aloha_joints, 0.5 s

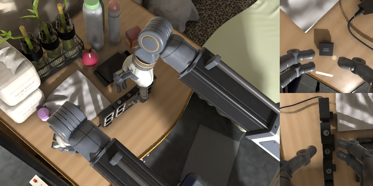R joints -7 106 203 15 -100 21, 662 -37 1111, 6 26 -96, 98 -19 1, 34, tips 0 -26 145, 12 25 146, -12 25 146. L joints -1 99 217 0 -99 36, 680 161 1037, 0 0 -100, -82 -57 0, 34, tips 0 26 129, 12 -25 130, -12 -25 130. Torso joints 670. Camera 481 248 1871, 19 -37 -91, -78 -61 9
[-0.014, 1.733, 0.217, 0.000, -1.733, 0.620, 0.27, 0.000, 0.026, 0.129, 0.012, -0.025, 0.130, -0.012, -0.025, 0.130, -0.116, 1.844, 0.203, 0.257, -1.746, 0.360, 0.27, 0.000, -0.026, 0.145, 0.012, 0.025, 0.146, -0.012, 0.025, 0.146, 0.670]

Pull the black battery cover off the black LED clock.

[-0.014, 1.849, 0.227, -0.001, -1.851, 0.620, 0.27, 0.000, 0.026, 0.129, 0.012, -0.025, 0.130, -0.012, -0.025, 0.130, -0.122, 1.969, 0.202, 0.265, -1.867, 0.400, 0.27, 0.000, -0.027, 0.146, 0.012, 0.025, 0.147, -0.012, 0.025, 0.147, 0.670]
